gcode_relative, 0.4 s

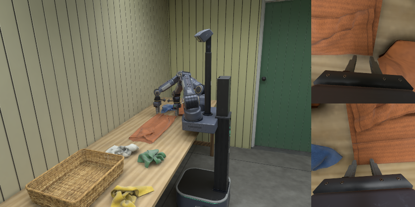R 562 -255 842, 0 0 -100, 0 100 0, 40. L 341 -251 839, 0 0 -100, 0 -100 0, 39. Base. Camera -396 1872 1612, 40 -87 -28, -91 -40 -5

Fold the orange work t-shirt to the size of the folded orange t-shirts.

T1 G91 G1 X-0.1 Y-0.4 Z-6.1
T2 G91 G1 X-1.0 Y0.2 Z-5.2
